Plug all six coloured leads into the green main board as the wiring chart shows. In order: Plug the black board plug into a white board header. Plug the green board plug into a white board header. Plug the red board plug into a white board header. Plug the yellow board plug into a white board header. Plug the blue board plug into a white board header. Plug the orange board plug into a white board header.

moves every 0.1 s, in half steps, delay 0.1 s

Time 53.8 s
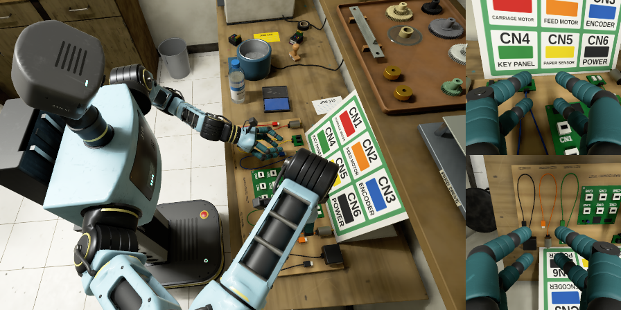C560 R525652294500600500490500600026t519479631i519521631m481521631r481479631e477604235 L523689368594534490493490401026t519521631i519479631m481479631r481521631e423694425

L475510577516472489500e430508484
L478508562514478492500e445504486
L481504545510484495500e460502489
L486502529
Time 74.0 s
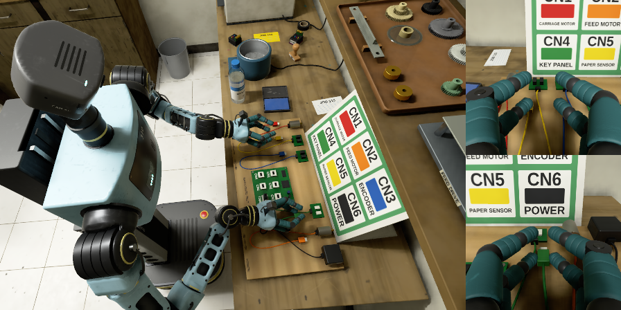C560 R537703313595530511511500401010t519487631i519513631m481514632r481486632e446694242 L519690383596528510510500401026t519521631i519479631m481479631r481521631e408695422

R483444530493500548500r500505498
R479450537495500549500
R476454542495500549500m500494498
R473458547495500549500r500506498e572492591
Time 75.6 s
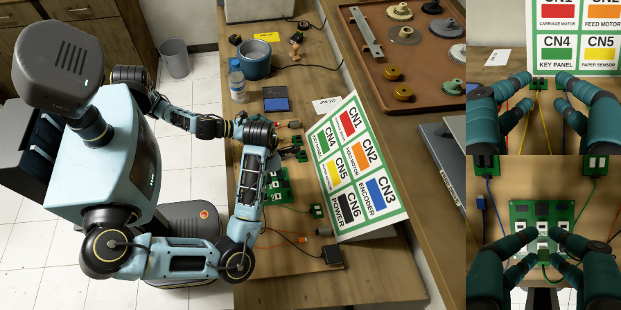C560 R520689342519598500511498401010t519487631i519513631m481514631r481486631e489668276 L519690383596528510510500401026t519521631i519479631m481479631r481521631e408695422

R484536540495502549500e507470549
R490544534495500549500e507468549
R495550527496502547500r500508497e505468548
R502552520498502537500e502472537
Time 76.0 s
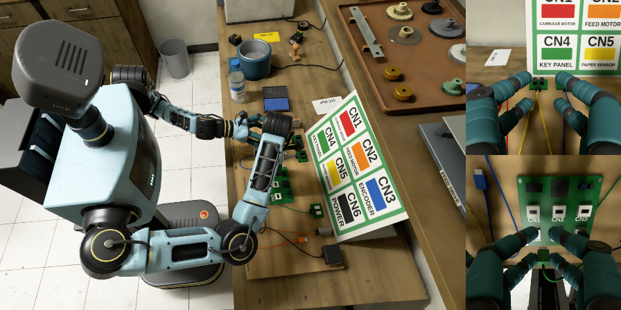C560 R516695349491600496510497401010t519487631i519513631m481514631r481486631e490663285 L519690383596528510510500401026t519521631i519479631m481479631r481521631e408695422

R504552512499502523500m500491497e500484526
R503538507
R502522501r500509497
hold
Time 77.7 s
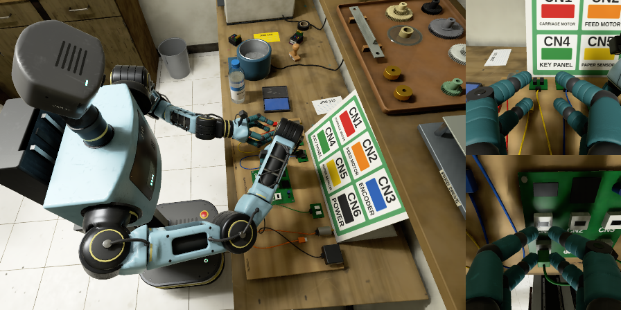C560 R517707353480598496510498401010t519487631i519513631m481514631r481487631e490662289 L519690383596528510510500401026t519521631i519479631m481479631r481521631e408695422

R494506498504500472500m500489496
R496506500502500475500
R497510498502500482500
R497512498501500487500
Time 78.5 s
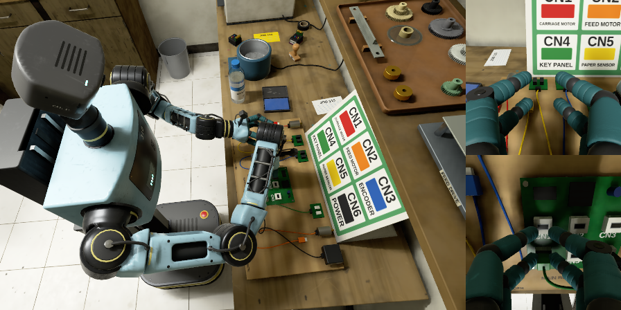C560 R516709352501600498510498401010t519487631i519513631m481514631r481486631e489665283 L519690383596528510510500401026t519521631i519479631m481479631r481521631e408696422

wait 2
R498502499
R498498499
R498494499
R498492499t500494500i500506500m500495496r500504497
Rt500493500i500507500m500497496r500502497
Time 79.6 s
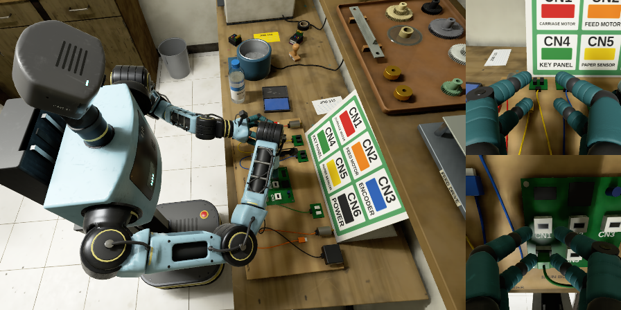C560 R516708352501600498510498400024t519480631i519520631m481515629r481485629e490665283 L519690383596528510510500401026t519521631i519479631m481479631r481521631e408696422

Rm500501500r500497500
Rm500502501r500496502
Rm500503502r500496502
Rm500504502
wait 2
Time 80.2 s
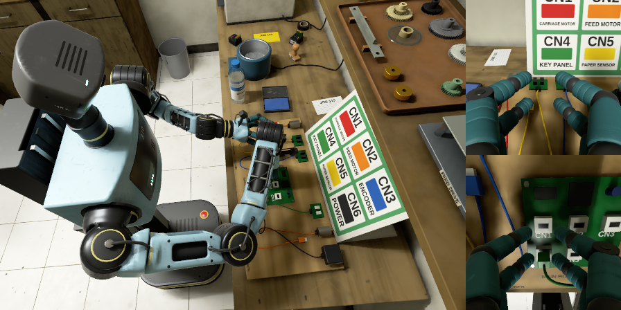C560 R516708352501600498510498400024t519480631i519520631m481519631r481480631e490665283 L519690383596528510510500401026t519521631i519479631m481479631r481521631e408696422

R500478496t500499500i500501500m500502500r500499500
R504454490500500496500
R508430479502500482500m500501500
R511418464504500467500e516472453
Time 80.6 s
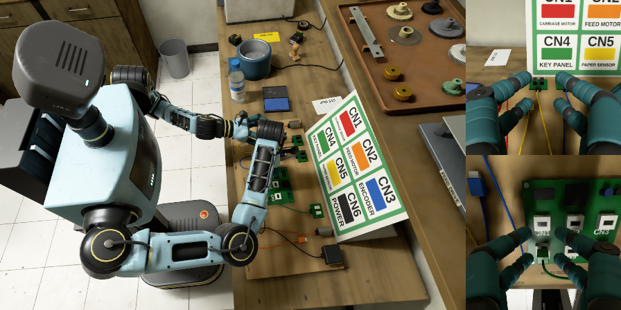C560 R517704352502600498510498400026t519479631i519521631m481521631r481479631e490664282 L519690383596528510510500401026t519521631i519479631m481479631r481521631e408696422

R514418448505500456500
R518424431505500451500
R520436416503500450500
R522446405504500448500 L499500502
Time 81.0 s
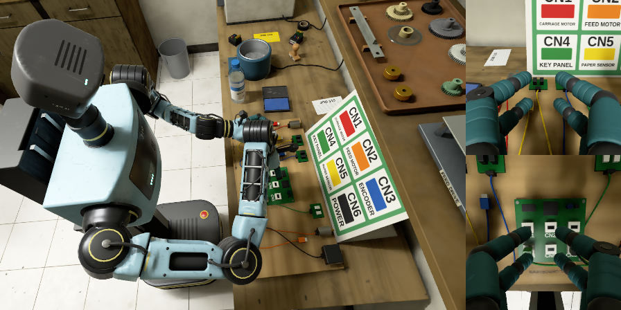C560 R520692344525597501509499400026t519479631i519521631m481521631r481479631e492660273 L519690383596528510510500400026t519521631i519479631m481479631r481521631e407695422

R523458396504500448500 L500506519
R524468392504500448500e472490376 L503514540501498498500
R521480388504500448500e459490370 L506528565
R520490390503500450500e445494370 L510536585500498496500
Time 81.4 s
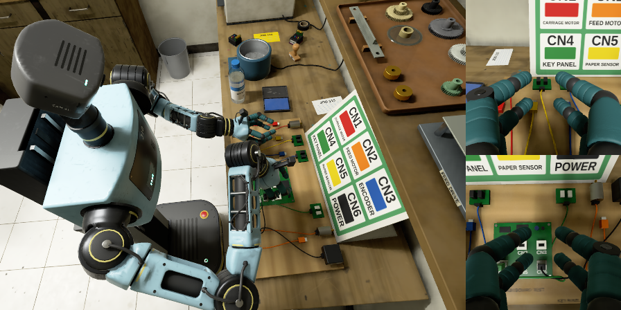C560 R525685328552585504509499400026t519479631i519521631m481521631r481479631e490659255 L519692386596527510510500401026t519521631i519479631m481479631r481521631e406694424

R516500392505500451500e426512377 L512544597500498496500e458472528
R516508396505500451500e409526385 L512546597500498496500e453486503
R512516403504500448500e397536397 L507540583e459500483
R508522413504500448500e389536410 L504532562e470504483
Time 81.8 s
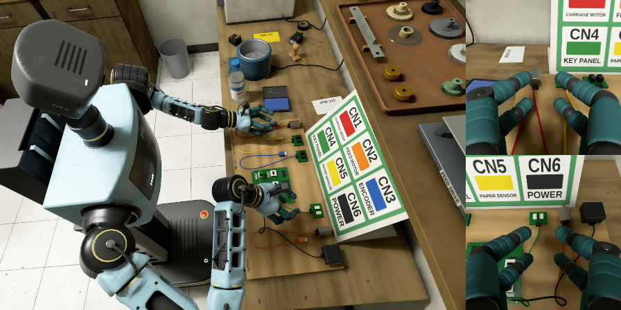C560 R529684311573568507509501400026t519479631i519521631m481521631r481479631e480660235 L522699401596525510511500401026t519521631i519479631m481479631r481521631e401690429

R502530426503500447500e390534428 L501520536501498498500e484502488
R495536440504500448500e396532443 L500510519e494502494
R492536460502498456500e414530464 Le498502496
R489534476502498468500e436528481
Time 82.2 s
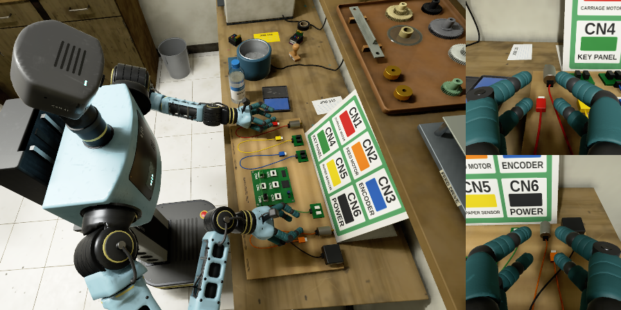C560 R530688299589545509509501400026t519479631i519521631m481521631r481479631e463665222 L522702407596525511511500401026t519521631i519479631m481479631r481521631e397690427

R491522487
R493514496501500491500
R497504498500500496500
hold
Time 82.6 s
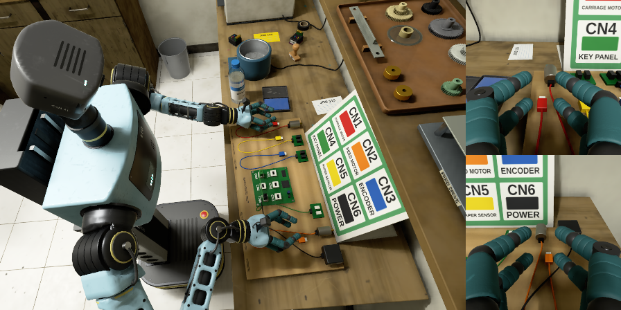C560 R529692297593535510510500401026t519479631i519521631m481521631r481479631e455669219 L522702407596525511511500401026t519521631i519479631m481479631r481521631e397690427

hold
hold
L508512503
L517524504500502500500
L523534505
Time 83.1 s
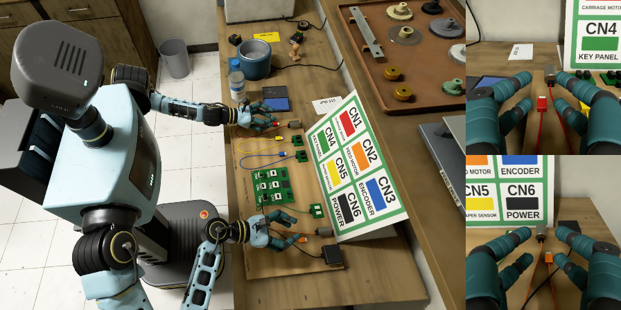C560 R529692297593534510510500401026t519479631i519521631m481521631r481479631e454669219 L522702408596525511512500401026t519521631i519479631m481479631r481521631e397690426

L523538505500504500500t500495500i500505500m500505500r500495500
L516532505
L508524503t500495500r500495500
Lt500495500i500505500m500505500r500495500
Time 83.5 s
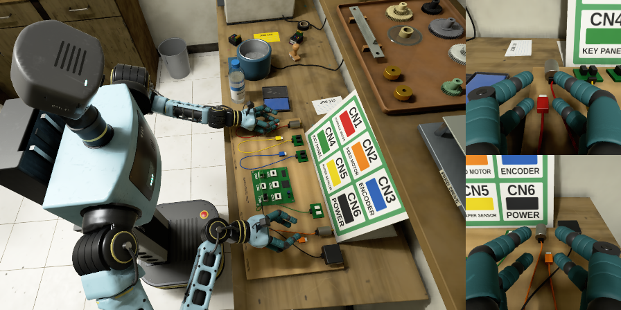C560 R529692297593534510510500401026t519479631i519521631m481521631r481479631e454669219 L526708408596524510510500400020t519518631i519482631m481482631r481518631e400692425

Lt500497499i500504499m500504499r500496499
Lt500494498i500509497m500509497r500491497
Lt500492497i500512495m500513495r500487495
L498494499
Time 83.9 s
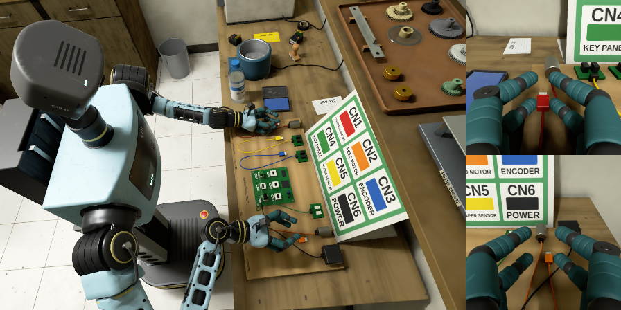C560 R529692297593534510510500401026t519479631i519521631m481521631r481479631e454669219 L527709408597524509510500400010t519513630i519487630m481485631r481514631e400693424

L497490501t500496498r500488495e502494511
L498482499t500505503i500493504m500501501r500500501e505492515
L498476499e505492518
L498480499t500505502e504494512
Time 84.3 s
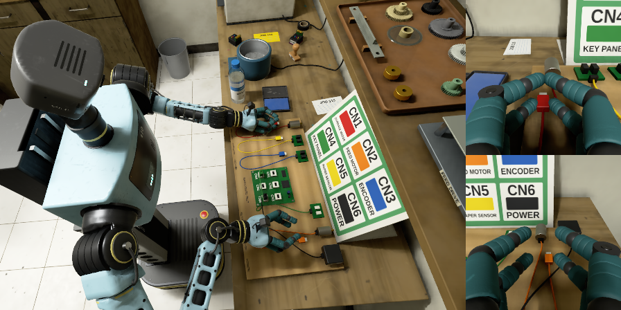C560 R529692297593534510510500401026t519479631i519521631m481521631r481479631e454669219 L527708408596525509510500400000t519508629i519494628m481486631r481514631e400692425

Lr500498500e502496508
Lm500503499r500497499
Li500499500
Lr500497499
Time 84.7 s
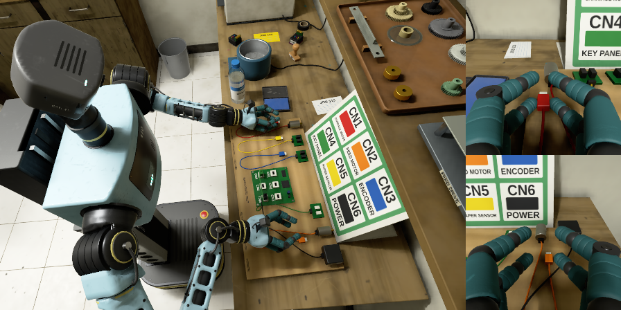C560 R529692297593534510510500401026t519479631i519521631m481521631r481479631e454669219 L527706408596525509510500400010t519513631i519487631m481485632r481515632e401691427

Lm500503499r500496499
L500490500499500502500r500496498
L498474499498500511500m500504499
L500458493497500519500r500496498
L500448486496500533500m500504498r500496498
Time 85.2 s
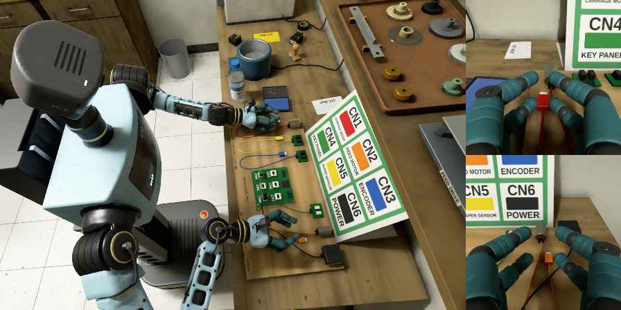C560 R529692297593534510510500401026t519479631i519521631m481521631r481479631e454669219 L527705408596526509510500400010t519513631i519487631m481485632r481514631e401690428

L500444474497500543500
L498446463496500547500m500505498r500495499e598472543
L497448453497500550500e609486519
L495452445496500552500r500495499e619498495
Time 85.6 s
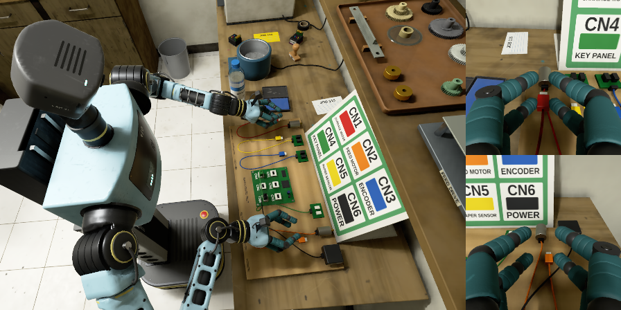C560 R529692297593534510510500401026t519479631i519521631m481521631r481479631e454669219 L527696404588547509510499401010t519513631i519487631m481486631r481514631e412685437

L496458438496502552500m500505498e627506472
L496462431496502552500m500506498e632506456
L498466425496502552500r500494498
L497470422494502551500
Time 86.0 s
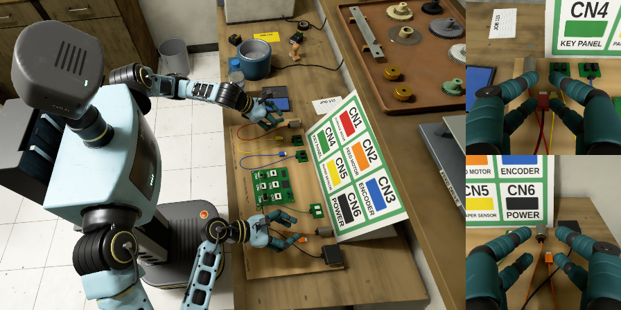C560 R529692297593534510510500401026t519479631i519521631m481521631r481479631e454669219 L526691396574567508511500401010t519513631i519487631m481486631r481514631e431685435

L498476418494502551500
L497482415495502549500m500506498e614482421
L497488415495500549500e608464431
L499494416495500549500m500507498r500493498e599444452
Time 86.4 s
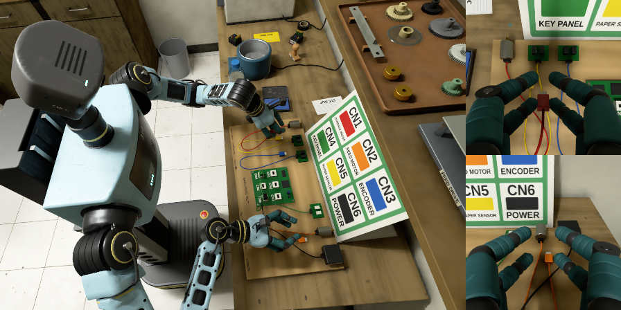C560 R529692297593534510510500401026t519479631i519521631m481521631r481479631e454669219 L526688384552585505510500401010t519513631i519487631m481486631r481514631e451685423

L499502419495500549500e592426471
L501508425495500549500r500493497e582422476
L502516430495500549500e571428470
L503522436495500549500e560440458
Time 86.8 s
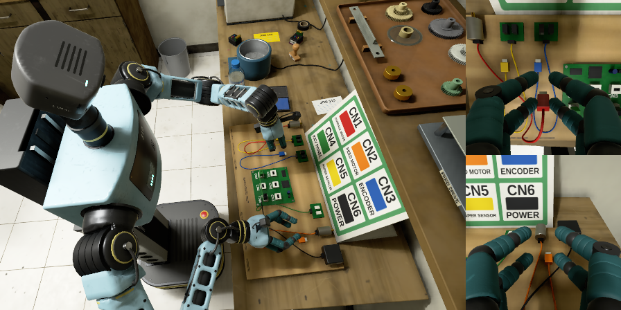C560 R529692297593534510510500401026t519479631i519521631m481521631r481479631e454669219 L525689370528596503510500400010t519513631i519487631m481486631r481514632e466675417

L505528439493500548500e549452448
L505534444493500548500m500508497e541464439
L508542450493498548500r500493497e535466437
L508550458493500548500e534466436
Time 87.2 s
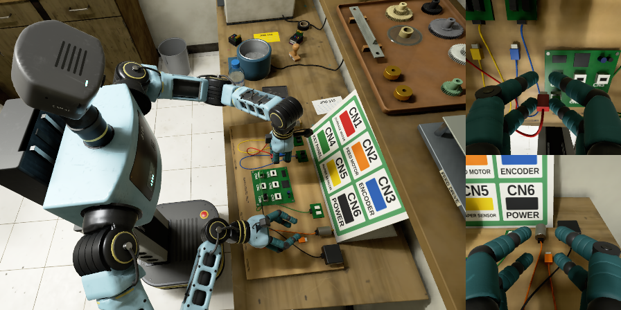C560 R529692297593534510510500401026t519479631i519521631m481521631r481479631e454669219 L526694359497600501510501400010t519513631i519487631m481486631r481514631e475666409

L509552470493498541500r500492497e527466446
L510552480495500527500m500508497r500492498e518472464
L508542491e510482480
L504528498e507490493
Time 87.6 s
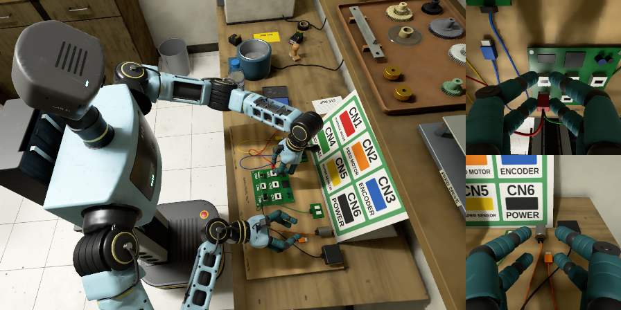C560 R529692297593534510510500401026t519479631i519521631m481521631r481479631e454669219 L527701354476597498510501400010t519513631i519487631m481486631r481514631e479661400

Lm500509497
hold
Lr500491497
hold
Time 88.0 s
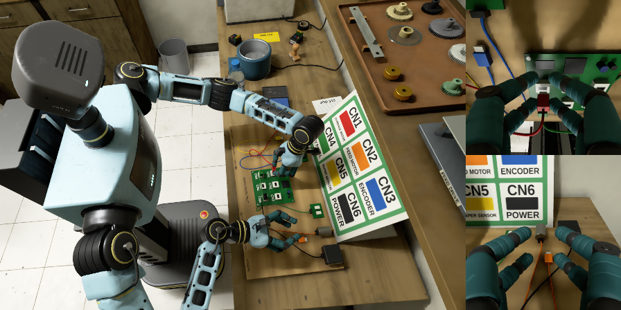C560 R529692297593534510510500401026t519479631i519521631m481521631r481479631e454669219 L528705353474597497510500400010t519513631i519487631m481486631r481514632e480660399

hold
L497504501500500500500
L496510502
L496512502r500491496e503494502
L496510502e502492504
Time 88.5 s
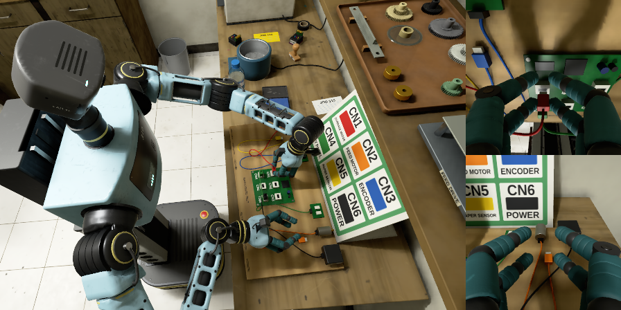C560 R529692297593534510510500401026t519479631i519521631m481521631r481479631e454669219 L527706353474597497510500400010t519513631i519487631m481486631r481514632e480660399

L496508502501500498500m500510497r500490496e501494506
L497508501502500494500e500498507
L497508501501500487500
L496506502502500478500m500510496
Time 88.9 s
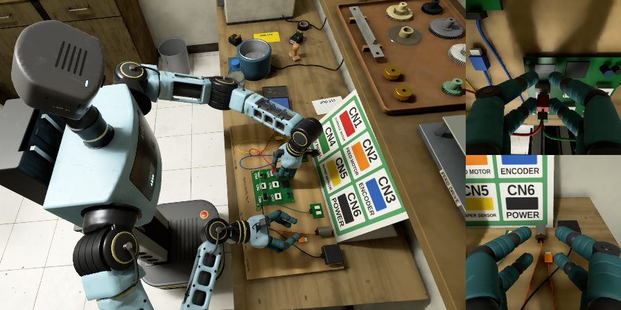C560 R529692297593534510510500401026t519479631i519521631m481521631r481479631e454669219 L527707353476597498509501400010t519513631i519487631m481486632r481514631e480659400

L494508501503500473500
L494508501503500469500
R499500502 L494510501502500471500m500511496
L496510500502500475500
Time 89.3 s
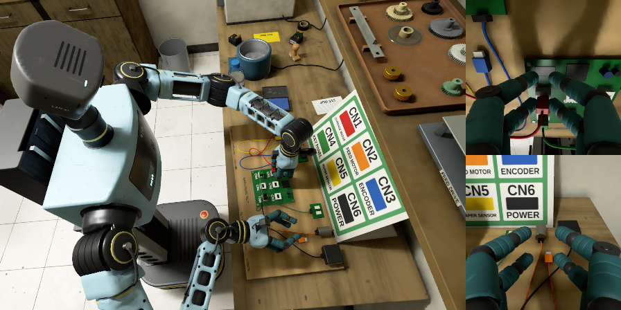C560 R529692297593534510510500401026t519479631i519521631m481521631r481479631e454669219 L527708353490599500509501400010t519513631i519487631m481486631r481513631e478661405

L494506501502500482500
L496506500500500488500
L497508501
L497510501500500496500m500511496r500491497
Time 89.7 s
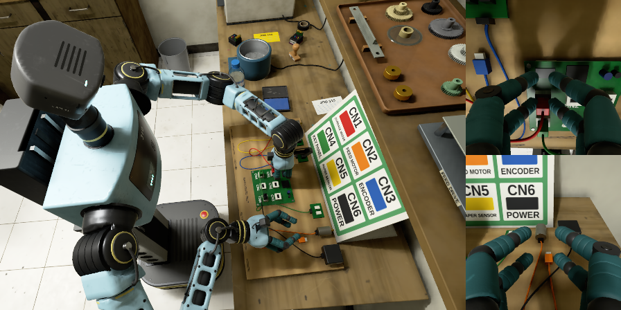C560 R529692297593534510510500401026t519479631i519521631m481521631r481479631e454669219 L527708353500600501509501400010t519513631i519487631m481486631r481513631e477663409

hold
Lr500491498
L497506501500500500500
hold
Lm500511496
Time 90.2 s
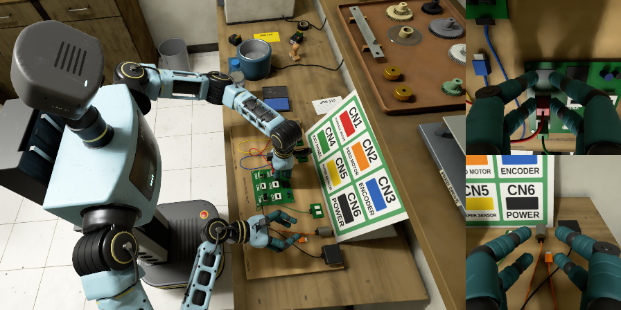C560 R529692297593534510510500401026t519479631i519521631m481521631r481479631e454669219 L527709353501600501509501400010t519513631i519487631m481486631r481514631e476663410

hold
L497504501
L497500501r500490497
L497496501
L497494501m500512496
L497494501t500507500i500493500m500503497r500498497
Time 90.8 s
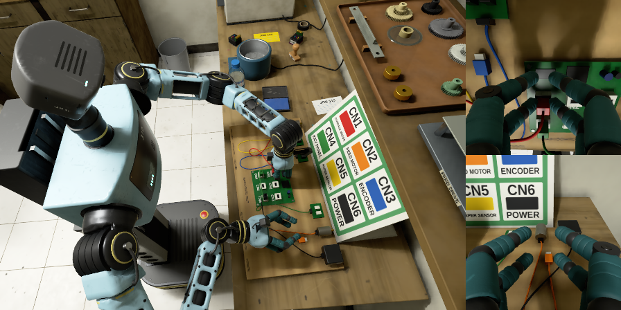C560 R529692297593534510510500401026t519479631i519521631m481521631r481479631e454669219 L527709353500600501509501400010t519513631i519487631m481486631r481514632e476663410

L497494501m500502497r500499497
Lm500501497r500500497
Lm500500498r500501498
Lm500500499r500502499
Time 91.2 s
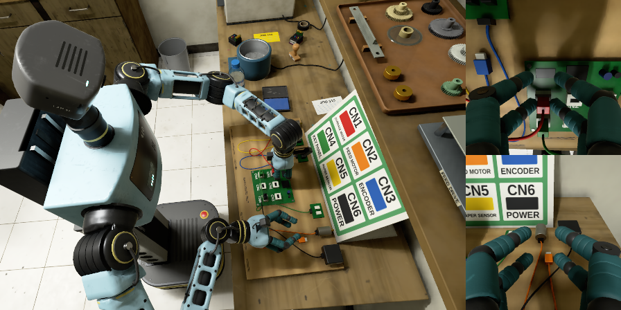C560 R529692297593534510510500401026t519479631i519521631m481521631r481479631e454669219 L527708353501600501509501400023t519520631i519481631m481485630r481515630e476663410

Li500499500m500499500r500502499
Lm500498500r500504501
Lm500497501r500504502
Lm500496502
hold
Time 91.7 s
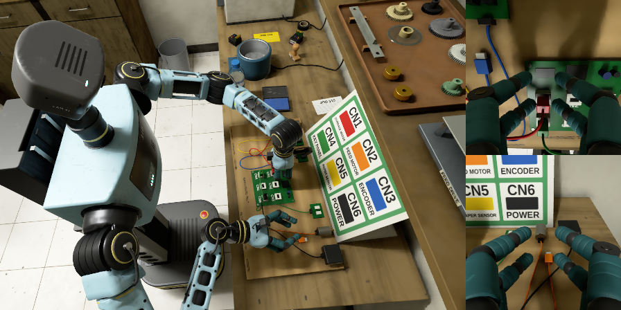C560 R529692297593534510510500401026t519479631i519521631m481521631r481479631e454669219 L527708353501600501509501400025t519520631i519480631m481482630r481520631e476663410

Lm500497501
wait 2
L501476503t500501500
L501454506500500496500
L501432513502500482500
